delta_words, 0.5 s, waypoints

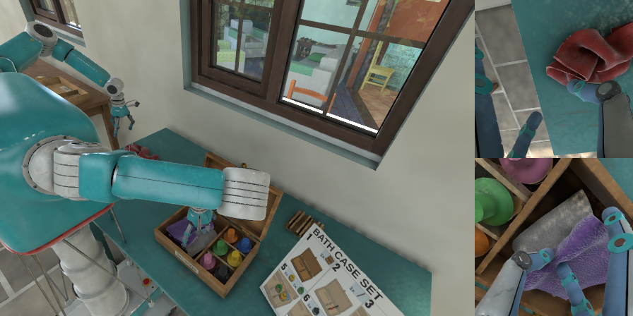R -64 728 501, 1 100 0, -77 0 63, 7, tips 0 -9 124, 73 0 123, 0 11 124, -73 0 123. L -518 657 1030, -1 100 0, 100 1 -2, 45, tips 0 29 123, 95 0 110, 0 -29 123, -96 0 108. Base. Camera 811, 6 61 79, 100 -10 0

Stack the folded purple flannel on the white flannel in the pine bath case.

R right 7 down 6 near 5 tipaway 0 close 7t500505497m500494497r500500500 L right 0 close 1t500500500i502500498m500500500r501500500 B500500500
